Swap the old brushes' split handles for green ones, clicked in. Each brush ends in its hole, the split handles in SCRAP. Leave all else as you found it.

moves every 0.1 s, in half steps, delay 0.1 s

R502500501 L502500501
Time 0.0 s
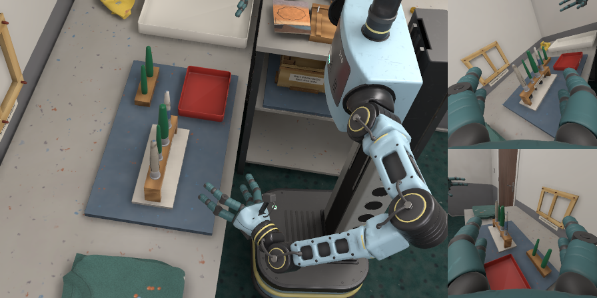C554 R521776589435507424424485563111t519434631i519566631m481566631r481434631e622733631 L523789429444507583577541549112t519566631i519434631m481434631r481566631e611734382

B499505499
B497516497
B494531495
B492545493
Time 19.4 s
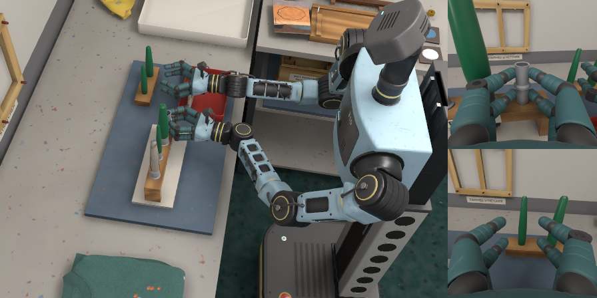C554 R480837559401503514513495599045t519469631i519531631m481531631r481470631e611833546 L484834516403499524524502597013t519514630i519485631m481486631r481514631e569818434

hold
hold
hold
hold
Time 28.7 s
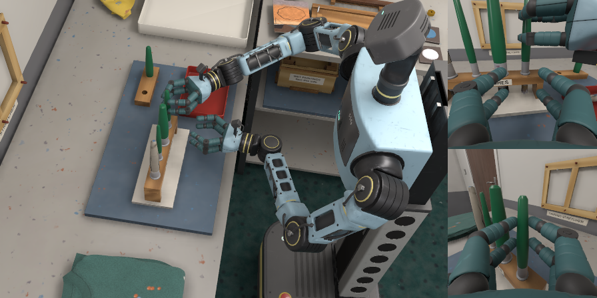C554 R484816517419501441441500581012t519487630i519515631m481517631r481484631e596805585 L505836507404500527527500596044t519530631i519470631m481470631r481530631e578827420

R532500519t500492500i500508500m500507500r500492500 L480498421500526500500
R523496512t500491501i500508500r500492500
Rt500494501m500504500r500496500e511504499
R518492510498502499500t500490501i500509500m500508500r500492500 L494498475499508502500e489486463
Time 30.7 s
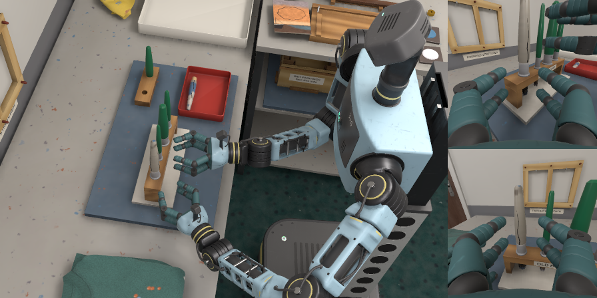C554 R493817473400500496496501600044t519469631i519530631m481530631r481470631e609833520 L489836453441500581581500559044t519530631i519470631m481470631r481530631e568794365

L503498503
hold
R502500501
hold
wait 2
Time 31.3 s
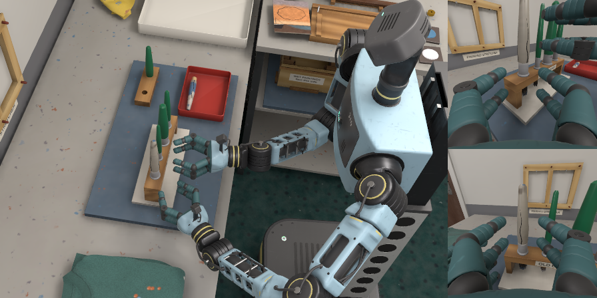C554 R493818472400500497497500600044t519469631i519530631m481530631r481470631e608833519 L489836453441500581581500559044t519530631i519470631m481470631r481530631e568794365

hold
R502498505 L502498505
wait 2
L501498504
hold
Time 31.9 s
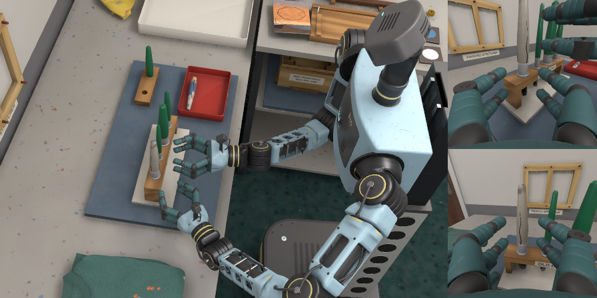C554 R493818472400500497497500600044t519469631i519530631m481530631r481470631e608833519 L489836454441500581581500559044t519530631i519470631m481470631r481530631e568794365

L501498503
hold
R499500502t500504500i500496500m500496500r500504500
R484498503t500504499i500495499m500494499r500505499
R464496500t500503500i500497500m500497500r500503500e460494499
R446494498t500503499i500496499m500495499r500504499e441492499
R436494497t500501500i500499500m500501500r500501500e429488503
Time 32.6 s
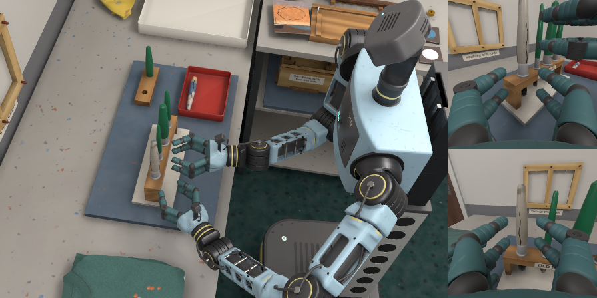C554 R491818473400500497497499600037t519473631i519527631m481526631r481473631e606833519 L489836454441500581581500559044t519530631i519470631m481470631r481530631e568794365

R435494499m500501500e432486502
R443496500i500501500m500501500e434486507
R460496501e451488507
Rt500504500i500496500m500496500r500504500
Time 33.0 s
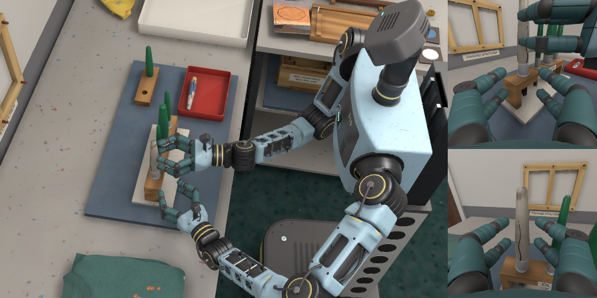C554 R481817472400500497497500600035t519474631i519526631m481526631r481474630e596831520 L489836454441500581581500559044t519530631i519470631m481470631r481530631e568794365

R493500502m500495500
R499502502t500504500i500496500
Rt500504500i500496500m500495500r500504500
Rt500504500i500496500m500495500
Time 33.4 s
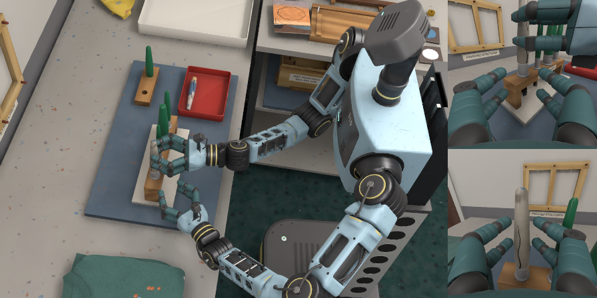C554 R478817472400500497497500600028t519478631i519522631m481522631r481478630e593830520 L489836454441500581581500559044t519530631i519470631m481470631r481530631e568794365

Rt500504500i500496500r500504500
Rt500504500i500496500m500495500r500499500
Rt500504500i500496500m500501500
Rt500499500i500496500
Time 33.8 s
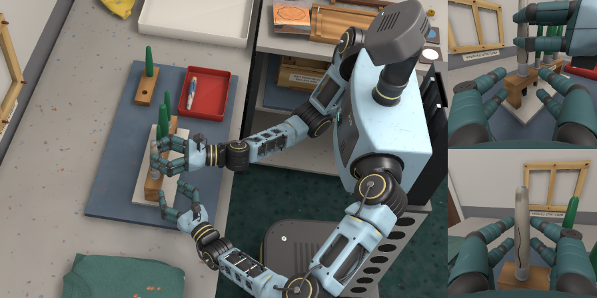C554 R478817472400500497497500600019t519482631i519518631m481519631r481480631e593830520 L489836454441500581581500559044t519530631i519470631m481470631r481530631e568794365

R501496503t500502500i500498500m500496499r500502500
R501484503t500508497i500489496m500486496r500512497
R503466503t500515494i500481491m500477491r500521492
R503454503t500518492i500475487m500473487r500526489
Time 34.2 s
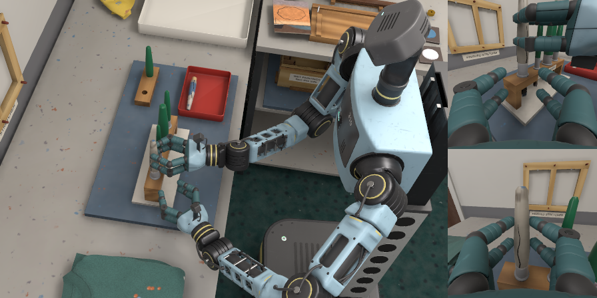C554 R478817472400500497497499600017t519483631i519516631m481518631r481480631e592830520 L489836454441500581581500559044t519530631i519470631m481470631r481530631e568794365

R503452503
R503462503499500502500r500525489
hold
hold
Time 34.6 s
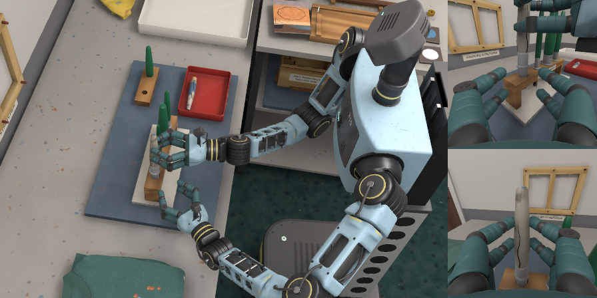C554 R478811472400500496496499600014t519484630i519515630m481517631r481481630e592830520 L489836454441500581581500559044t519530631i519470631m481470631r481530631e568794365

hold
hold
hold
L492496516t500497500i500505499m500505499r500495499
L481492532499500502500t500485496i500524493m500524493r500476493
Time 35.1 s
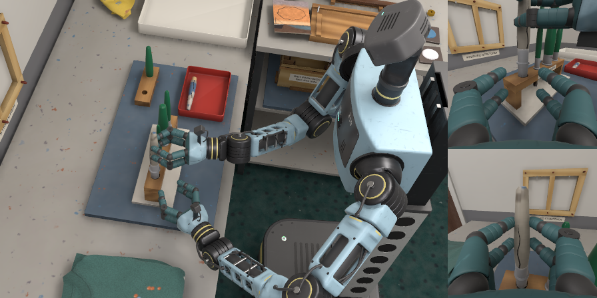C554 R478809472400500497497500600014t519484630i519515630m481517631r481481630e592830519 L489836454441500581581500559044t519530631i519470631m481470631r481530631e568794365

L466488552t500495499i500509498m500509498r500491498
L457486566499500504500t500482495i500527490m500527490r500473490
L456488567t500506502i500490503m500490503r500510503
L458490562m500487504
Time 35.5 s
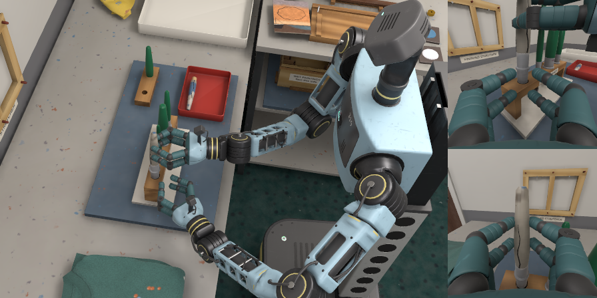C554 R478809472400500497497500600014t519484630i519515630m481517631r481481630e592830519 L485835460441500581581501559016t519519628i519487627m481487627r481513627e565796369

R502498501 L465494554
L471496543
L481498530498498499500
Lt500496500i500504500m500504500r500496500
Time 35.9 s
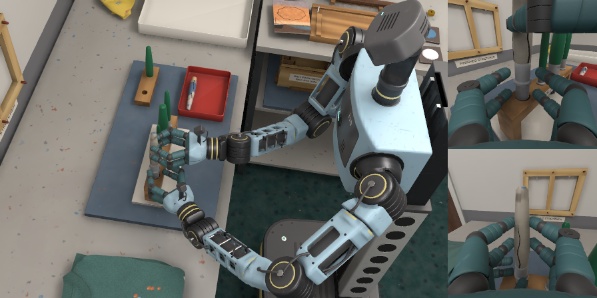C554 R478809472400500497497500600014t519484630i519515630m481517631r481481630e592830519 L479833469441499581581502559035t519526630i519475631m481475631r481525631e560798377

hold
L501502503
Lt500496500i500504500m500504500r500496500
Li500504500m500504500r500496500
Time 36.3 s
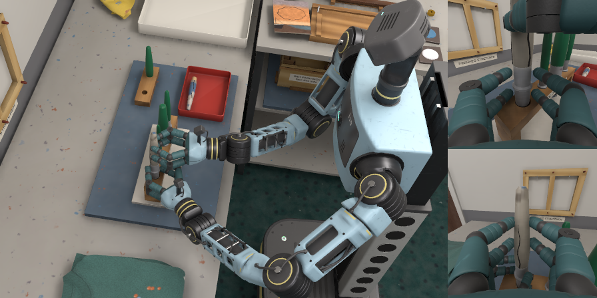C554 R478809472400500497497500600014t519484630i519515630m481517631r481481630e592830519 L477834470441500581581502559028t519522630i519478631m481478631r481522631e559799378

Lt500496500i500504500m500504500r500496500
Lt500496500i500501500m500504500r500501500
Lt499500500i500501500m500501500r500499500
Lt499487495i500522491m500522491r500478491
R501496503t500519491i500472484m500469483r500529485 Lt500474487i500540476m500539476r500460476
R501486503t500523489i500467480m500464479r500534481 Lt500466479i500548461m500547461r500452461
R501474503t500524488i500466479m500464478r500535480e489496502 Lt500468480i500546462r500453462
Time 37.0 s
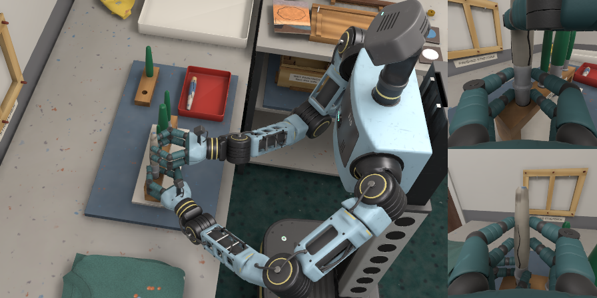C554 R478809472400500497497500600014t519484630i519515630m481517631r481481630e592830519 L477834470441500580580502559018t518517630i519483631m481483631r481518630e559799379

R503462503e478494507 Li500546462m500546462
R504452501e476494509
R503456503e479494506
R504462501e483494501
